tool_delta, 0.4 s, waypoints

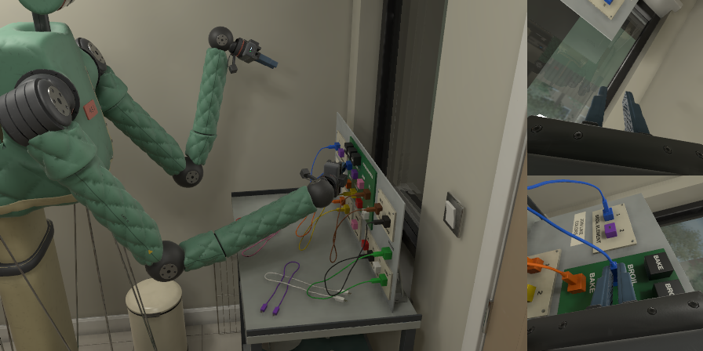R 249 738 1579, 45 0 89, 0 -100 0, 9. L 24 454 1866, 87 47 11, -30 34 89, 24. Base. Camera 983, -1 44 90, 100 2 0

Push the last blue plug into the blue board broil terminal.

R501500501500500500514 L500500499500500500500 B500500500
